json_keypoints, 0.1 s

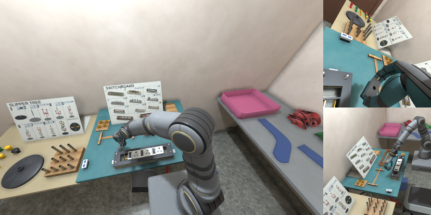R 375 325 103, 0 0 -100, 63 78 -1, 42, tips 13 13 104, 18 67 105, 3 67 105. Base. Head -10 44. Camera 21 145 694, 71 -12 -69, -17 -98 0
{"arm": {"points": [375.4, 325.2, 223.3, 355.7, 300.5, 103.5, 394.3, 348.7, 103.2], "thumb": [12.6, 12.6, 104.5], "index": [18.0, 66.6, 105.4], "middle": [3.4, 67.3, 105.4]}, "base": [0.0, 0.0, 0.000], "head": [-0.174, 0.766]}

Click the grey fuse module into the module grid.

{"arm": {"points": [357.9, 327.3, 227.6, 339.3, 312.9, 107.7, 375.8, 342.0, 107.6], "thumb": [13.8, 30.5, 101.4], "index": [17.6, 53.3, 103.3], "middle": [3.5, 60.2, 104.2]}, "base": [0.0, -0.1, 0.000]}
